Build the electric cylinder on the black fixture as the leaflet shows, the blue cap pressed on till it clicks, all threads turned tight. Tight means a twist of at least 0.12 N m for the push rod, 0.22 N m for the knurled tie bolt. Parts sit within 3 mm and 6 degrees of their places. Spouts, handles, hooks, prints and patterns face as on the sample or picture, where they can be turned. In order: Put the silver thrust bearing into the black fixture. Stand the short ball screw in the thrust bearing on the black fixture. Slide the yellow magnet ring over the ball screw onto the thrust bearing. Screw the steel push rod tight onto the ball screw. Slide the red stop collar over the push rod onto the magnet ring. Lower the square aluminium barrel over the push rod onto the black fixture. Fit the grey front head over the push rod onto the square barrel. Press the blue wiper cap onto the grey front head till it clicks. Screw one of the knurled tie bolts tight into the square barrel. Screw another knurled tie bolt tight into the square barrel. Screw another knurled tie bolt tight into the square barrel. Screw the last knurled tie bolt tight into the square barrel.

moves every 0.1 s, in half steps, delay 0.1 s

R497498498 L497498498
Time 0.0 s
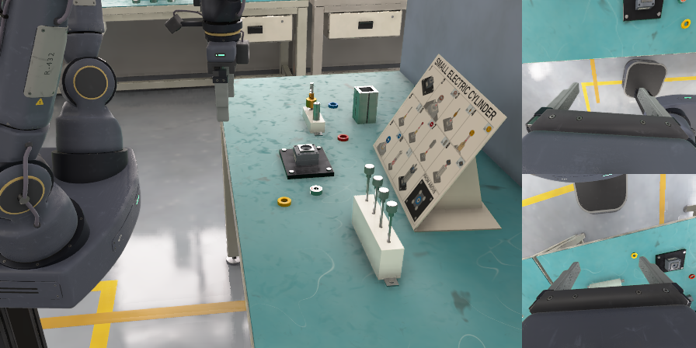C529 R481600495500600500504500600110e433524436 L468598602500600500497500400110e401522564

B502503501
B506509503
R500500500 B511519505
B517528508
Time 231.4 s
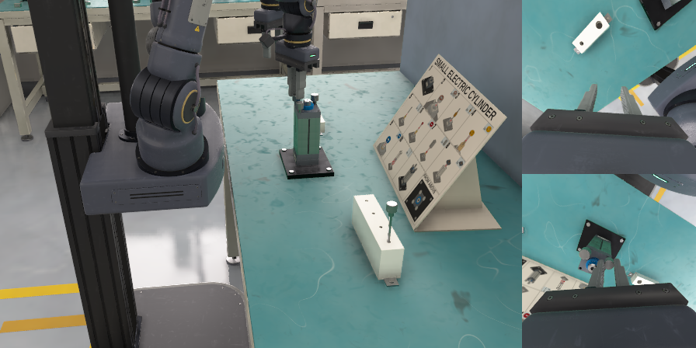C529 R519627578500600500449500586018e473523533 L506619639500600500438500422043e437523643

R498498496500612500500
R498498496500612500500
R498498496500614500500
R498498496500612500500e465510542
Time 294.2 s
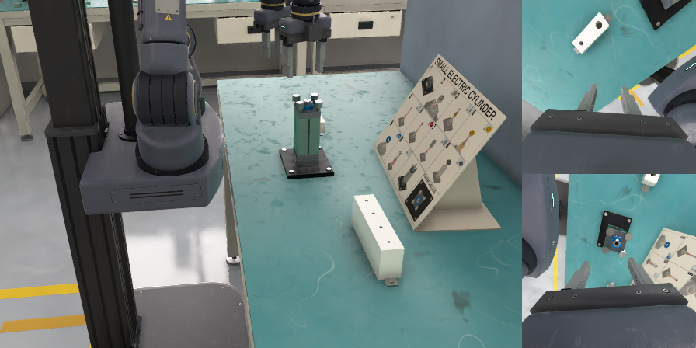C529 R521607566500600500589500546070e449524548 L506619639500600500438500422043e437522643

R473496496
R487502498
hold
hold
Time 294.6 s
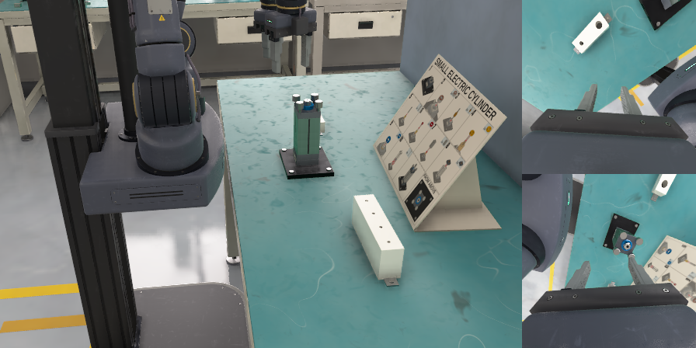C529 R514605566500600500585499552070e443523542 L506619639500600500438500422043e437522643

hold
hold
hold
hold
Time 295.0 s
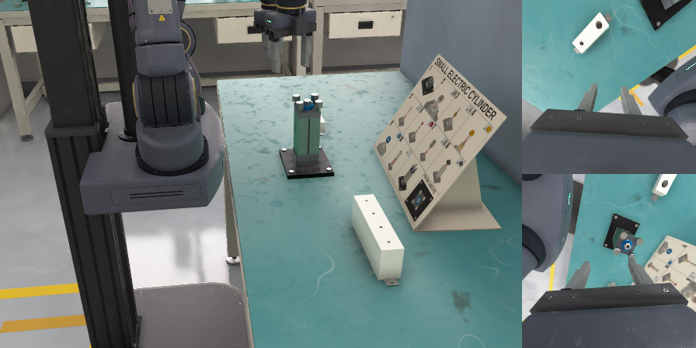C529 R514605566500600500585500552070e443523542 L506619639500600500438500422043e437522643

hold
hold
hold
hold
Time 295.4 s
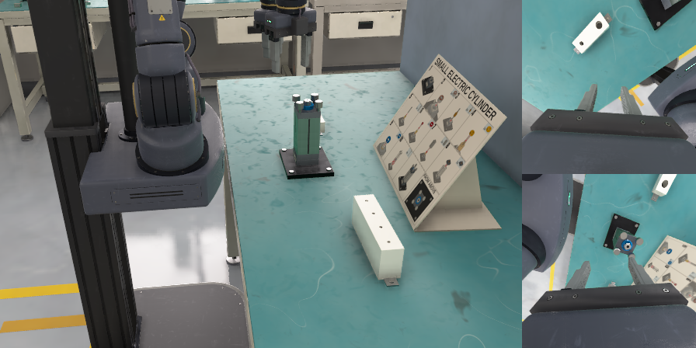C529 R514605566500600500585500552070e443523543 L506619639500600500438500422043e437522643

done
